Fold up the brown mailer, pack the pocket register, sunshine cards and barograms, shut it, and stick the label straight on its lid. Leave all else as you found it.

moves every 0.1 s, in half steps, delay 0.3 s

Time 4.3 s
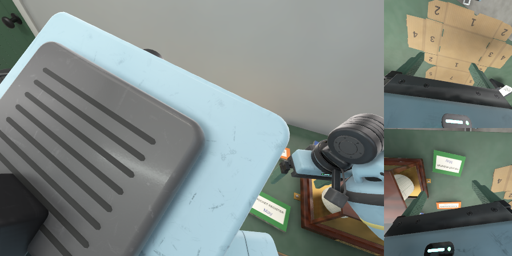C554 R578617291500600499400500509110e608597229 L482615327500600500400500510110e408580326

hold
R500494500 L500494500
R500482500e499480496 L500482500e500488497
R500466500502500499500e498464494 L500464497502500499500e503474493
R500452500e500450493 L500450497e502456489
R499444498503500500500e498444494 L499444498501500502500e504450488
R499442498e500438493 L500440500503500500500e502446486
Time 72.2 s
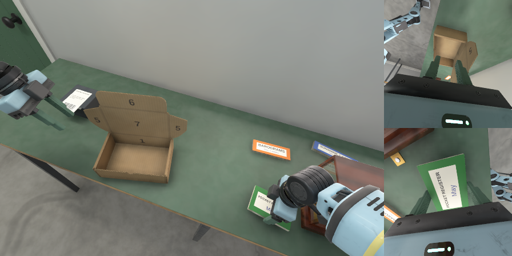C554 R574651284500600500452500412084e596564218 L422606329545589495511500599038e334562288

R387470551498484500500
R380492556500482500500e482558609
R378506556500482500500
R378506556500482500500
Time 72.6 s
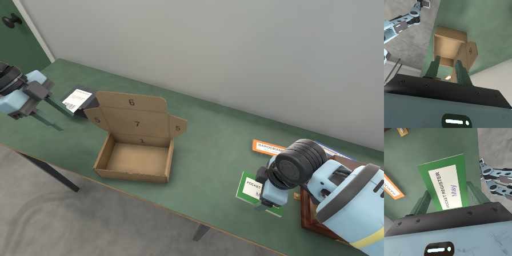C554 R561636290500600500458500409084e596565223 L422606329545589495511501599038e334562288

R377508552500482502500
R377508552502482502500
R377508554500482502500
R377508554500482500500e411530605
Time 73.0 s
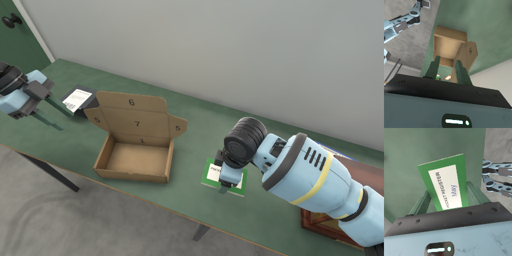C554 R535635302501600500470500405084e589578247 L422606329545589495511501599038e334562288

R375506551500484500500e404522596
R376504544502486500500e401518584
R375506534502490502500e398516574
R378506526500494502500
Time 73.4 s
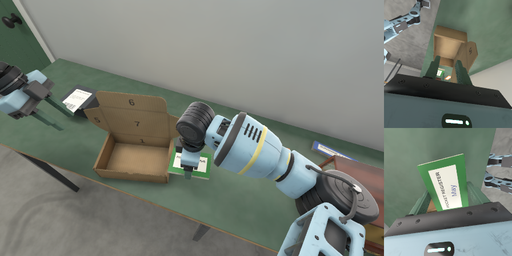C554 R506637315500600500485500401084e573587271 L422606329545589495511500599038e334562288

R383504517
R390502511
R418502505502500500500
R446502504
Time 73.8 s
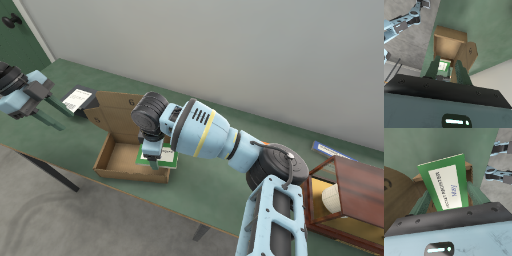C554 R479639322500600500491499400084e551591287 L422606329545589494511501599038e334562288

R472500503
R486500502
hold
hold
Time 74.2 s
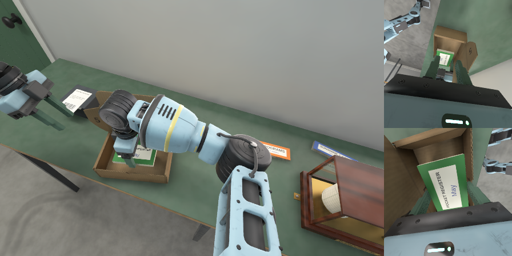C554 R463639323500600500491500400084e535592294 L422606329545589495511501599038e334562288

hold
R500530500
R498564500
R498580500500498500500
R498576502
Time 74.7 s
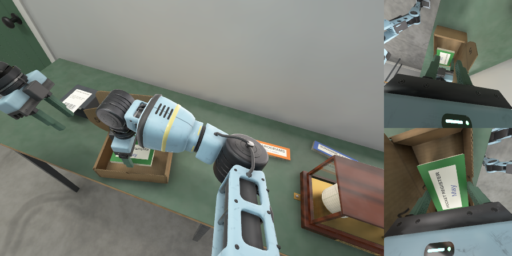C554 R462639323500600500491500400084e533592294 L422606329545589495511501599038e334562288

R498560500
R500542500
R500520500
R500508500500500500510
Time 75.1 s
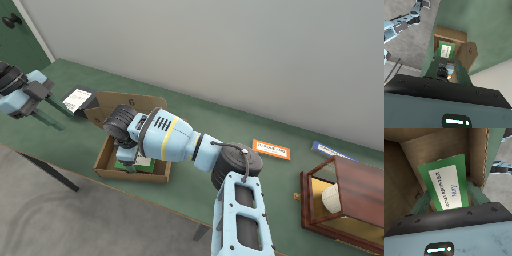C554 R462654324500600500492500400084e532599292 L422606329545589495511501599038e334562288

R500500500500500500508
hold
hold
hold
